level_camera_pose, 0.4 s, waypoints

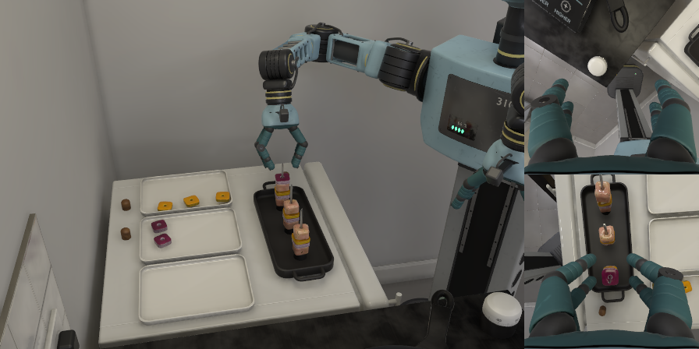R 39 684 1066, 5 91 -40, -99 1 -12, 40, tips 19 -28 131, 19 28 131, -19 34 131, -19 -31 131. L 379 553 701, 0 100 0, -71 0 70, 112, tips 19 66 131, 19 -66 131, -19 -66 131, -19 66 131. Base. Camera 837, -1 56 83, 100 1 0
R510671516505591460401501488040t500500500i500500500m500500500r500500500 L595638425500600500429500570112t500500500i500500500m500500500r500500500 B500500500

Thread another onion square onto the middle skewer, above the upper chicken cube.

R487669507491592461403500524040m500494500r500502500
